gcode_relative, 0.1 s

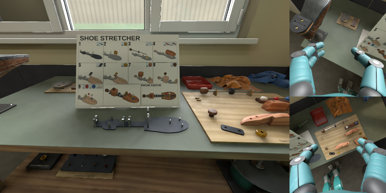R 453 -403 378, 38 -22 -90, -50 -86 0, 102, tips 0 -61 146, 12 58 147, -12 58 147. L 507 349 259, 60 16 -79, 26 -97 0, 69, tips 0 44 145, 12 -43 147, -12 -43 147. Base. Head -7 28. Camera 197 -11 252, 88 -11 -46, -12 -99 0

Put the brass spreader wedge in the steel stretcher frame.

T1 G91 G1 X-2.6 Y-18.7 Z-2.5 A-2.8 B0.1 C4.5 S86.9
T1 M100 (thumb) 0.0 1.8 -0.1
T1 M100 (index) 0.0 -3.5 -0.2
T1 M100 (middle) 0.0 -3.5 -0.2
T2 G91 G1 X0.0 Y0.0 Z0.0 A0.0 B0.0 C0.0 S69.7
